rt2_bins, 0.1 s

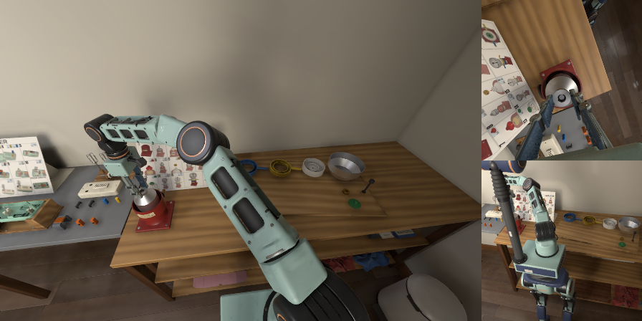R 485 479 207, -1 0 -100, -99 13 0, 39. Base. Camera 3 126 760, 74 -8 -67, -11 -99 0

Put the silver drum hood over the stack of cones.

0 128 128 124 128 128 128 201 128 128 128
